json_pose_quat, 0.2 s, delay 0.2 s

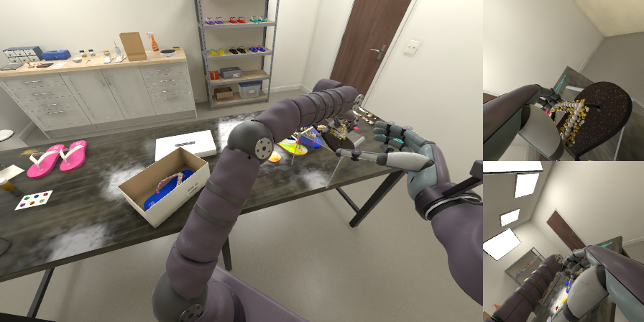R 430 -43 448, 49 86 -17, 87 -48 8, 114, tips 15 -24 137, 21 109 141, 4 109 141, -13 110 136, -28 111 118. L 798 -10 231, 31 11 -94, -60 79 -11, 114, tips 15 24 137, 21 -109 141, 4 -110 141, -12 -110 136, -28 -106 120. Camera 45 38 674, 64 34 -69, 47 -88 0
{"right": {"position": [0.430, -0.043, 0.448], "rotation": [0.302, -0.644, -0.411, -0.571], "gripper": 0.114, "thumb": [0.015, -0.024, 0.137], "index": [0.021, 0.109, 0.141], "middle": [0.004, 0.109, 0.141], "ring": [-0.013, 0.110, 0.136], "little": [-0.028, 0.111, 0.118]}, "left": {"position": [0.798, -0.010, 0.231], "rotation": [0.166, -0.324, 0.931, 0.000], "gripper": 0.114, "thumb": [0.015, 0.024, 0.137], "index": [0.021, -0.109, 0.141], "middle": [0.004, -0.110, 0.141], "ring": [-0.012, -0.110, 0.136], "little": [-0.028, -0.106, 0.120]}}

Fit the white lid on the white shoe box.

{"right": {"rotation": [0.302, -0.643, -0.411, -0.571]}, "left": {"position": [0.774, -0.009, 0.288], "thumb": [0.015, 0.024, 0.138], "ring": [-0.013, -0.111, 0.135], "little": [-0.028, -0.111, 0.118]}}
